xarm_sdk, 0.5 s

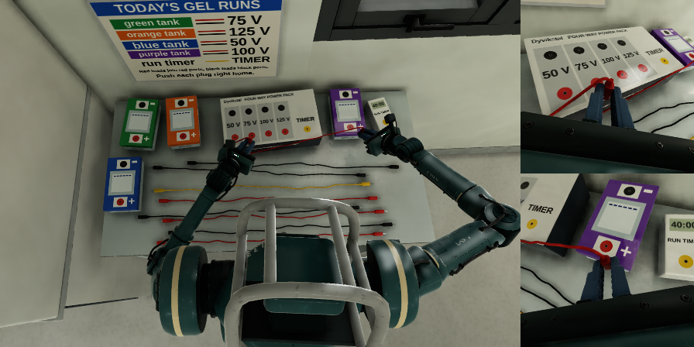R 540 -323 111, 60 37 -71, 53 -85 0, 12. L 507 77 130, 76 -43 -49, -50 -87 0, 12. Base. Camera 60 59 1193, 30 -1 -95, -3 -100 0
right.set_servo_cartesian([540.1, -322.5, 110.8, 179.6, -44.6, 32.5])
right.set_gripper_position(92)
left.set_servo_cartesian([506.9, 76.6, 130.0, -179.7, -60.6, -30.1])
left.set_gripper_position(92)
base.move(0.0, 0.0, 0.0)

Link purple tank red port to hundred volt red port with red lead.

right.set_servo_cartesian([539.8, -323.6, 111.1, 180.2, -44.8, 32.1])
right.set_gripper_position(3)
left.set_servo_cartesian([491.2, 58.2, 129.8, -179.7, -60.8, -31.0])
left.set_gripper_position(0)
base.move(-0.1, 0.0, 0.0)
